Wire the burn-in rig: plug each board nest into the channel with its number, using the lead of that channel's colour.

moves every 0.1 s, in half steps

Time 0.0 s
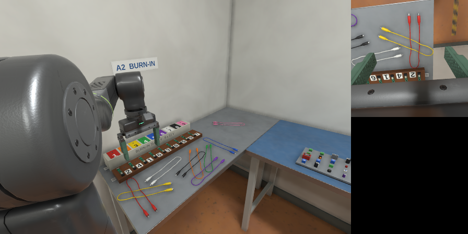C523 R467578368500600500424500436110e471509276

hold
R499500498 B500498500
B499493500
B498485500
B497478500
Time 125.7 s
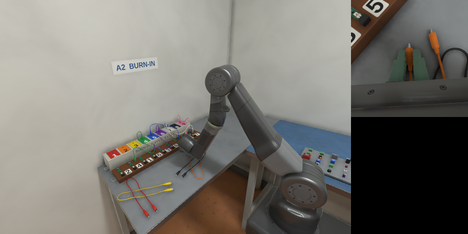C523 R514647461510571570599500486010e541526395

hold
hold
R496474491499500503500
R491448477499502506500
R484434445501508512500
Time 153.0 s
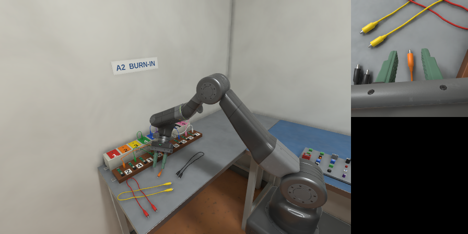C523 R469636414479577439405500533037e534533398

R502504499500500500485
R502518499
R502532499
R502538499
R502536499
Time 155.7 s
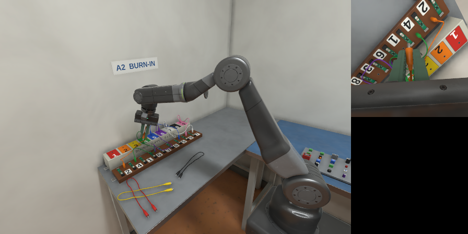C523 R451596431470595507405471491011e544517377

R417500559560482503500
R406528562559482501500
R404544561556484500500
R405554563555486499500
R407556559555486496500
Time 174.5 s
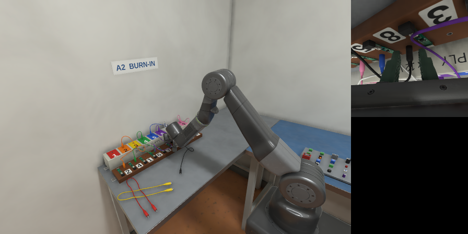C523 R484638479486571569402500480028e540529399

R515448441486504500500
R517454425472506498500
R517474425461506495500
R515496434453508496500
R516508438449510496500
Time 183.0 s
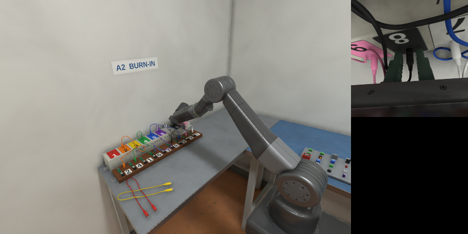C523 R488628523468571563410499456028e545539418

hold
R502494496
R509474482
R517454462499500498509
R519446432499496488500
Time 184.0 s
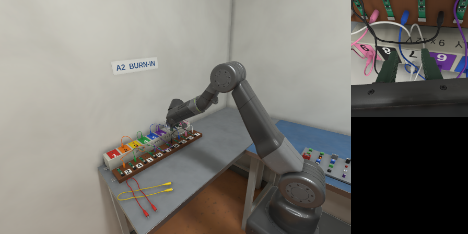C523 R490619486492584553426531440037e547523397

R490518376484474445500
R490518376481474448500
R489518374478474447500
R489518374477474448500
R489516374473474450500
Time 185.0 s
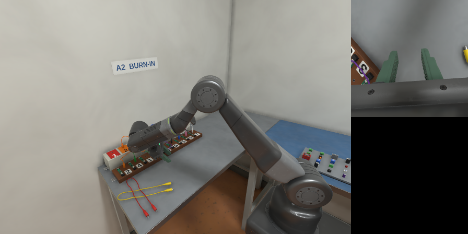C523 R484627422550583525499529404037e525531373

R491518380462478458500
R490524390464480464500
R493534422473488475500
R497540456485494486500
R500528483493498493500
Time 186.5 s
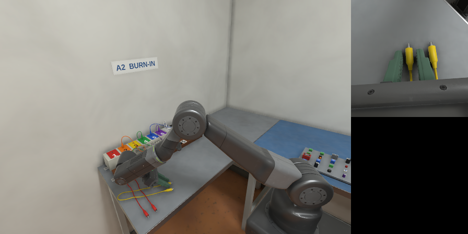C523 R482647397570571512518500402022e509548365

R503504501
R503502501
R503502501500500500478
hold
hold
hold
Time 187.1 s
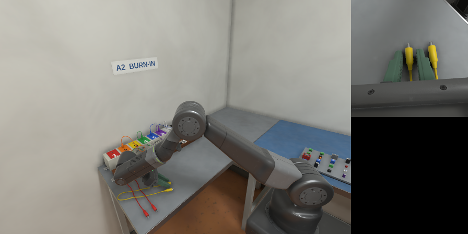C523 R482647397570570512518500402022e509549365

hold
hold
hold
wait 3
R516478506
R530452511
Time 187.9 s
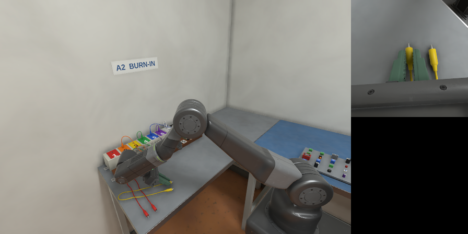C523 R483644398570571512518500402011e510547365

R542424515
R546412517
R544406518501500504500
R540404516501500512500
R532402515502498521500
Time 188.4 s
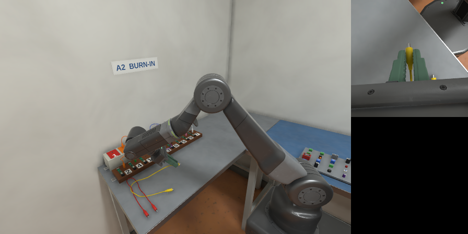C523 R494620403565575513518501402011e526528366

R523402513502496528500
R517402510501496533500
R512400511502496538500
R510400510503498539500
R508400509504498541500
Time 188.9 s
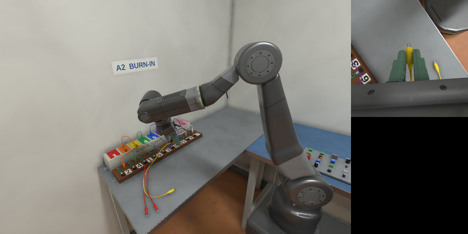C523 R498593406535592516519510402011e554509363

R510398510504496541500
R510398510503496539500
R508398509503496539500
R508396509503496539500
R507394507502496535500
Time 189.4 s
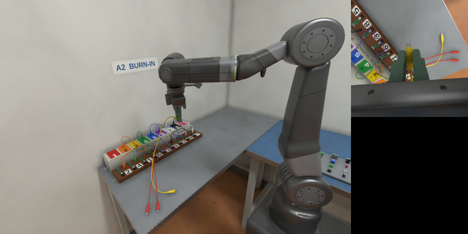C523 R500565409498598519517519403011e581500358

R506394505502496528500
R505396504501498523500
R506396501501498519500
R504394499501498516500
R504394499501498516500
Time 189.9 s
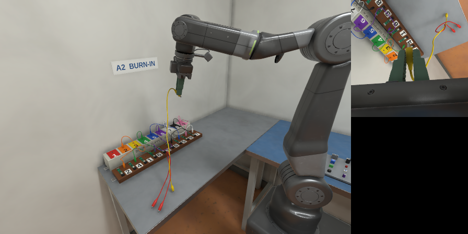C523 R501539409480596520515524404011e593498355

R506394501501500516500
R506398501501500516500
R504418499499498513500
R504440499500498510500
R501468502
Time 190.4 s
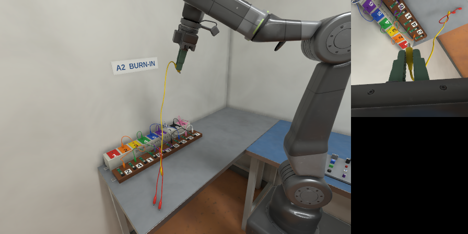C523 R502514409467592521513526404011e594498355

R500490500
hold
hold
hold
hold
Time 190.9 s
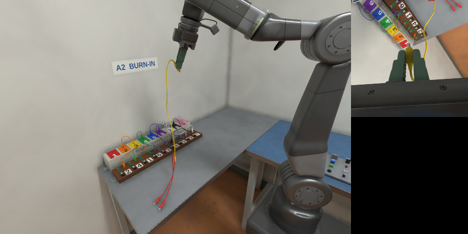C523 R502513409467592521513526404011e593498355

hold
hold
hold
hold
hold
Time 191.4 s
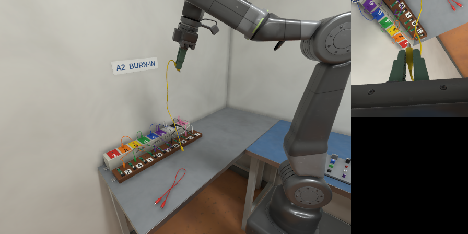C523 R502513409467592521513526404011e593498355

hold
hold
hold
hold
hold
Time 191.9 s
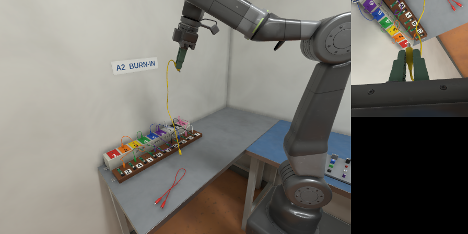C523 R502513409467592521513526404011e593498355

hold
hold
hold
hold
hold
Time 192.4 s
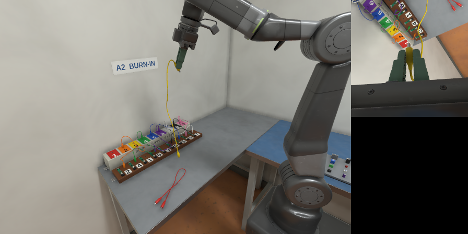C523 R502513409467592521513526404011e593498355

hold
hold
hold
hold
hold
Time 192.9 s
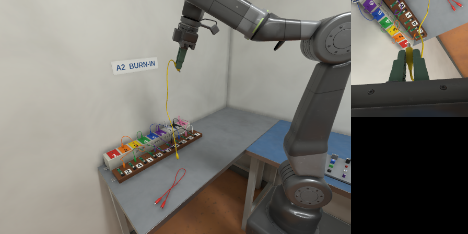C523 R502513409467592521513526404011e593498355

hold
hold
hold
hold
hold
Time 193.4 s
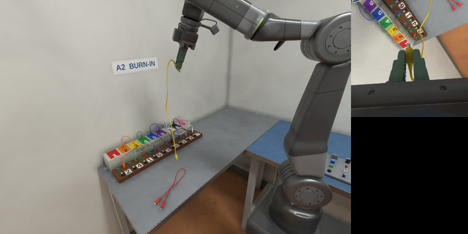C523 R502513409467592521513526404011e593498355

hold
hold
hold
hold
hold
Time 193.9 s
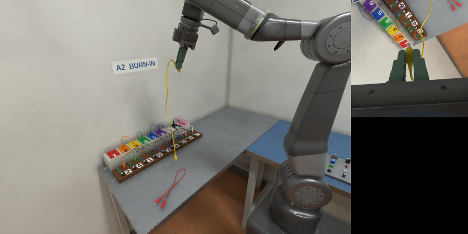C523 R502513409467592521513526404011e593498355

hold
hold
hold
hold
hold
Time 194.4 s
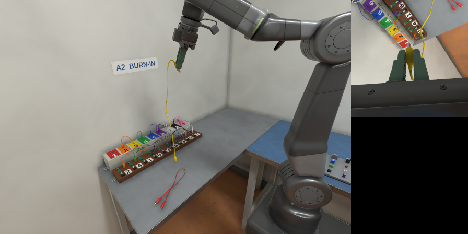C523 R502513409467592521513526404011e593498355

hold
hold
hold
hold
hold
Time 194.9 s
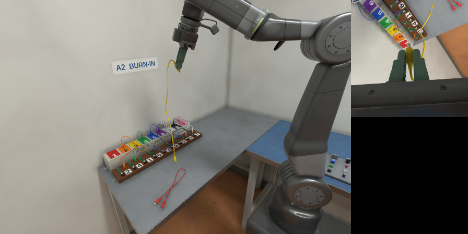C523 R502513409467592521513526404011e593498355

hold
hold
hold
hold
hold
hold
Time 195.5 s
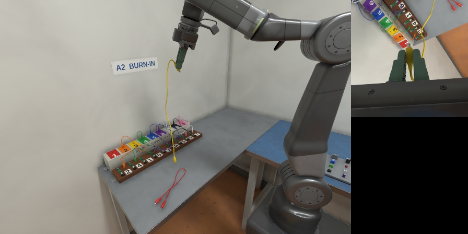C523 R502513409467592521513526404011e593498355

R520510511500502500500
R537520523501504497500
R550516531499504496500
R555510535499506496500
R559508537501506494500
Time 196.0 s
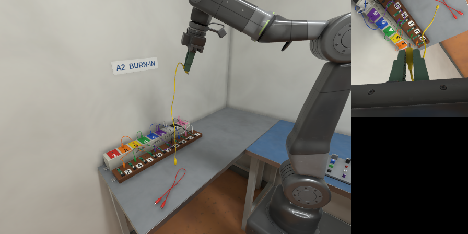C523 R511517415470593521511525404011e598498353

R561508536501506494500
R559508537501506494500
R559506537501506494500
R558506535500506493500
R558506535500506493500
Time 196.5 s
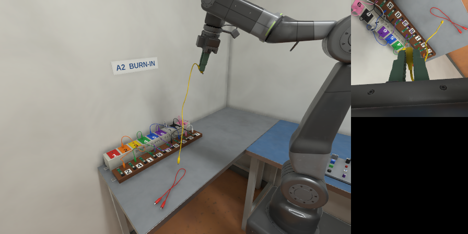C523 R526519424475594523507525404011e602498351

R559508537501506494500
R559508537501506494500
R559514537501506494500
R559524540499506496500
R554542540501508497500
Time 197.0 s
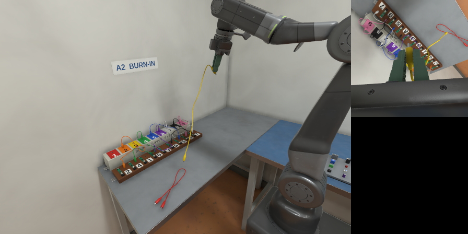C523 R542522435481595524503525403011e603498349

R545562537501510502500
R526584528502510506500
R505602518501508509500
R485612513501508512500
R467614513499508513500
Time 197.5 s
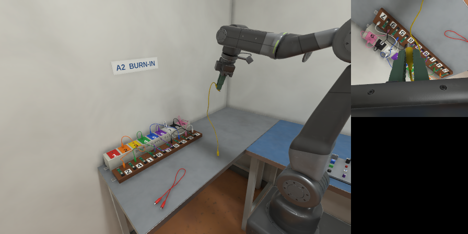C523 R548547443478594526493525403011e605498346

R452608516499506516500
R439600520498506518500
R428592525498506518500
R415584529498506518500
R409578530496506519500
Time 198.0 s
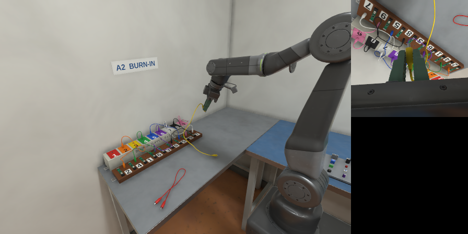C523 R534572448466591526484522404011e597498356

R409576530496506519500
R409576530496506519500
R408574532496504519500
R408574532496504519500
R408574532496504519500
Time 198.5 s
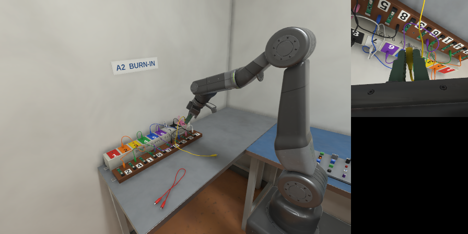C523 R509594457452585524476514404011e579502374

R407574530496504519500
R407574530495504521500
R408572532495506521500
R412572531495504521500
R419576526495504518500
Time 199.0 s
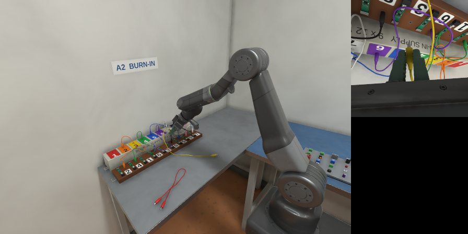C523 R482617467438575523469504405011e560514393

R433576522497502514500
R456566513498500511500
R477552506
R491528501499500503500
hold
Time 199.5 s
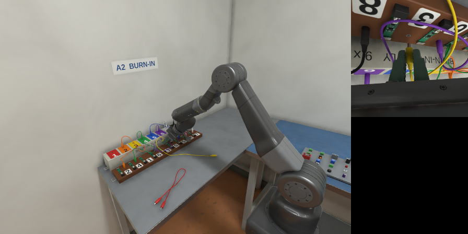C523 R471634470433571522468499405011e549525403

hold
hold
R500498500
hold
R499498498
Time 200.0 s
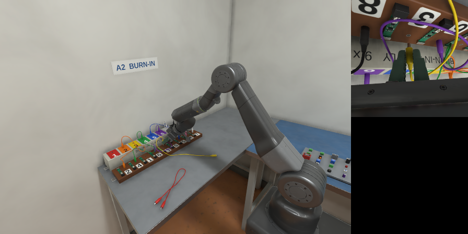C523 R471633470433571522468499405011e549525403

hold
hold
hold
R502508499
R502516499
R502516499502500499500
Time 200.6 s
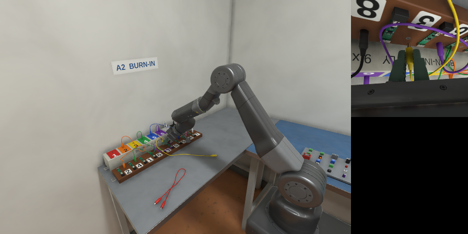C523 R471635470433571522468499405011e549526404

R502512499
R502512499
R502512499
R502514499
R502520499
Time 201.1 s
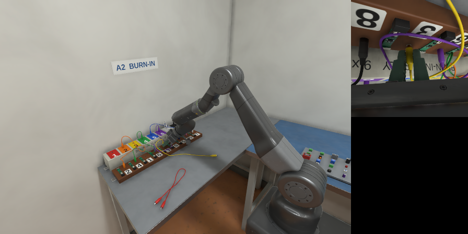C523 R471638470433570523468500405011e548527405

R502522499
R500524500
R500518500499500498500
hold
R499512498
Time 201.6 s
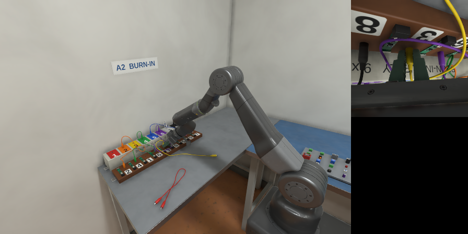C523 R471640470432569523468500405011e547528406

R499504498
R499500498
R502496499
hold
hold
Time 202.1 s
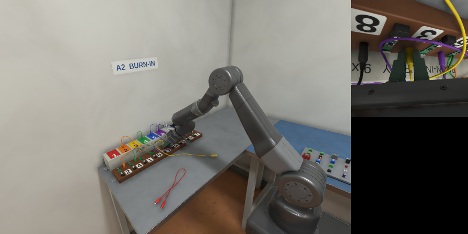C523 R471639470433571523468500405011e547528405

hold
R502496499500500500510
hold
R502498499
hold
R502500499500500500507
hold
